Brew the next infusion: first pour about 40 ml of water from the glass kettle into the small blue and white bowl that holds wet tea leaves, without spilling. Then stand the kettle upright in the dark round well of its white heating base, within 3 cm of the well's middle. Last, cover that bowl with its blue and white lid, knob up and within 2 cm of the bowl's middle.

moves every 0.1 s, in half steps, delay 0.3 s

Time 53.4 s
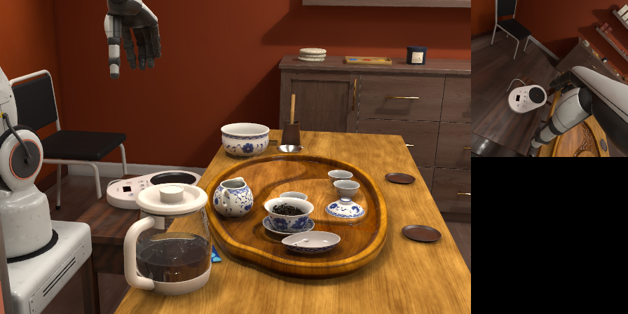C518 R431552606500600500515500599136t521485675i530648677m506649678r482650673l460647646e388488479

hold
Rt510505502i500505498m500501500
Rt552537501i502521490m500513498r500506498l500501499
Rt581580481i505540476m500532493r498517494l496506496
Rt570615452i507548466m500548483r495541479l491514490
Rt513621434i506534473m501550472r494541477l485526478
Rt474586449m501534475r495533475l487523479
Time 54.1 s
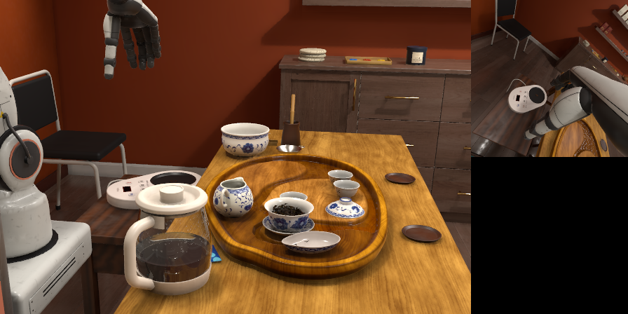C518 R431552606500600500515500599124t575520675i532666669m506665676r482657670l460646646e388488479

Rt472539478i501506494m501513488r498513489l492514486
Rt486510496i500500499m500500499
Rt499499501i498476513m500482513r500494505l499499500
Rt503496503i496440517m500450521r502466519l502488507
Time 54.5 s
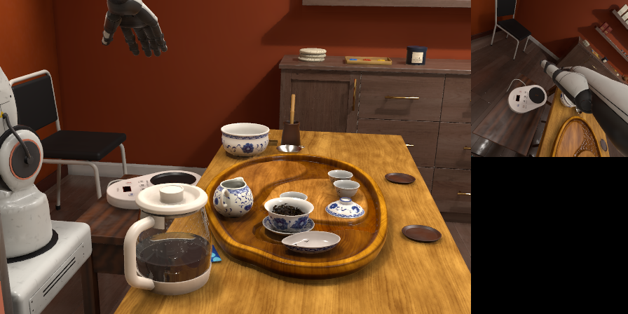C518 R431552606500600500515500599042t586644607i537698645m506715647r475702643l445669628e388488479

Rt503495504i496429503m500423512r505434517l506460514
Rt507493504i498447490m500430496r505428504l509440504
Ri499475490m500460489r503450491l507449494
Ri500492496r501478491l503473491
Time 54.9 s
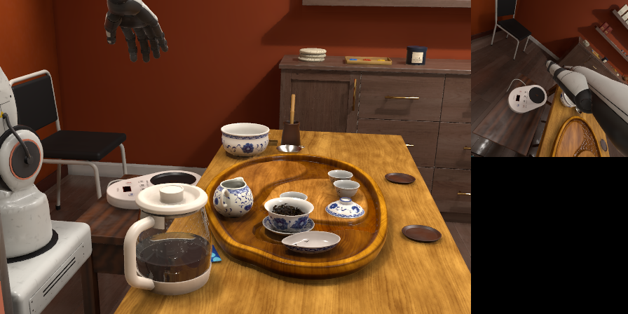C518 R431552606500600499515500599000t586641611i533640660m506661669r478664662l448652638e388488479

Rm500496498r500493496
Ri500499499r500496497l501495497
hold
Rr500498498
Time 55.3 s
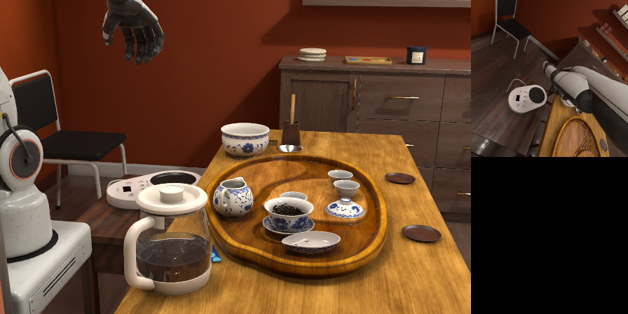C518 R431552606500600500515500599000t591636613i533615649m507621658r481614653l454601632e388488479

Re500492500
Re500484500
Re500480500
R501502497e500480500
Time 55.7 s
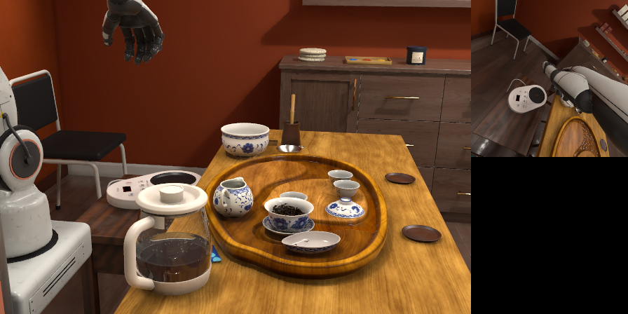C518 R431552606500600500515500599000t591636613i533614649m507620658r481611650l455597630e388487479

Re500476500
Re500472500
Re501470502
R500500500e501466502
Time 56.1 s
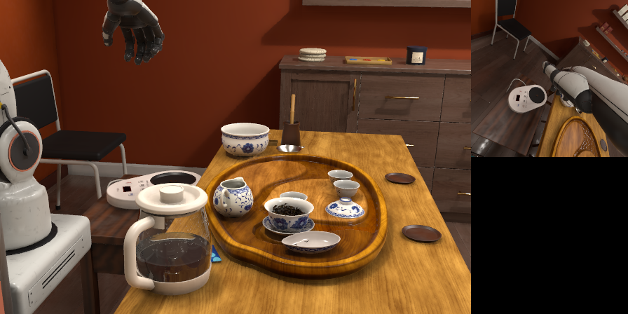C518 R431552606500600499515501599000t591636613i533614649m507620658r481611650l455597630e388482479

Re502462504
Re502460504
Re502460505
Re502460505
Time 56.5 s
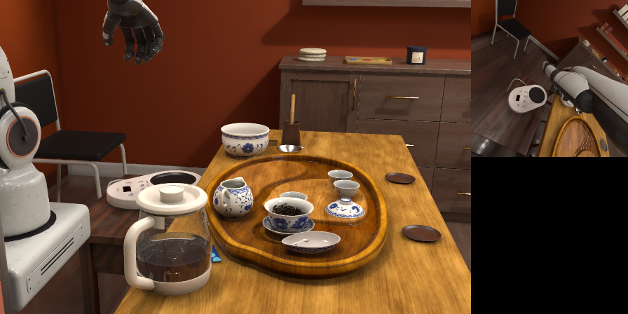C518 R431552606500600499515500599000t591636613i533614649m507620658r481611650l455597630e388475480

Re502458505
Re503458507
Re504458509
Re504458509
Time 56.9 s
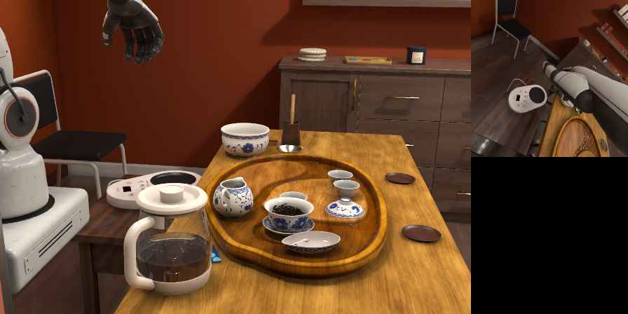C518 R431552606500600499515501599000t591636613i533614649m507620658r481611650l455597630e389466481

Re505458511
Re506458513
Re506458513
Re506458515
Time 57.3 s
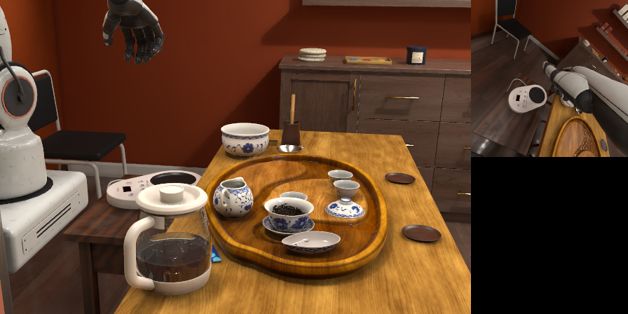C518 R431552606500600499515501599000t591636613i533614649m507620658r481611650l455597630e390456484

R502500499e506458515
Re507458516
Re507458516
Re507458516
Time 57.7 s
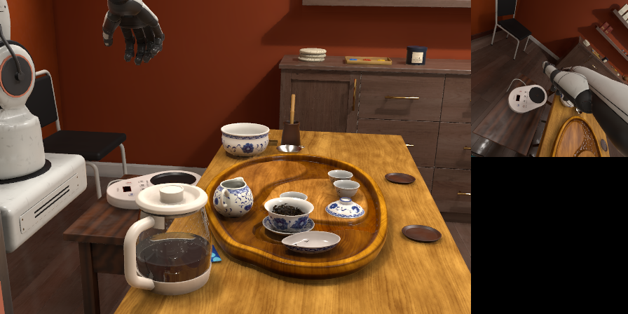C518 R431552606500600499515501599000t591636613i533614649m507620658r481611650l455597630e392447487

Re507462516
R500498500e506470513
Re505476511
Re503482507
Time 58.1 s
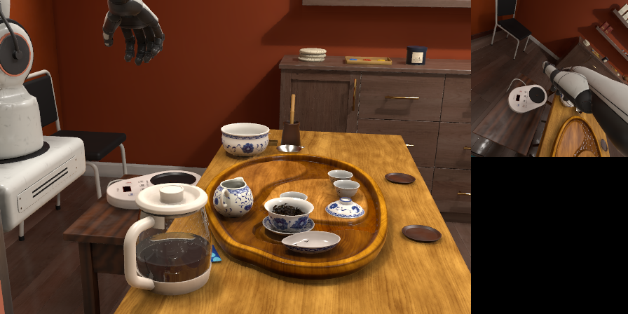C518 R431552606500600499515501599000t591636613i533614649m507620658r481611650l455597630e394438491

Re502486505
R499496498
Re501492502
hold
